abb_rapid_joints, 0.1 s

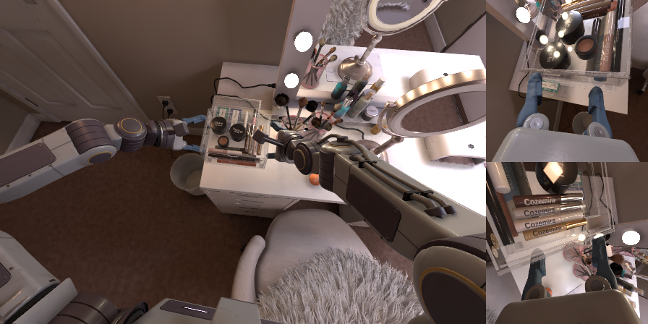R joints 146 -9 15 106 -12 1 101, 475 -29 931, 52 39 -76, 81 5 59, 72. L joints 124 60 46 111 16 -14 47, 461 173 932, 46 -66 -59, -81 -4 -59, 72. Torso joints 475. Base. Camera 215 10 1412, 36 6 -93, 17 -98 0
T_ROB_R: MoveAbsJ [145.6,-9.5,14.9,106.5,-11.8,1.1,101.0], vmax, fine, tool0;
T_ROB_R: g_MoveTo 72.0;
T_ROB_L: MoveAbsJ [124.3,60.4,45.9,111.0,16.5,-13.5,46.7], vmax, fine, tool0;
T_ROB_L: g_MoveTo 72.0;
Set_torso [474.6];
Set_base [0.0,0.0,0.0];

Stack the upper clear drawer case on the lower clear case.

T_ROB_R: MoveAbsJ [142.0,-10.6,15.5,99.2,-11.6,-1.9,101.6], vmax, fine, tool0;
T_ROB_L: MoveAbsJ [122.1,57.1,46.5,104.3,14.4,-17.5,46.4], vmax, fine, tool0;
Set_base [0.0,-0.1,0.0];
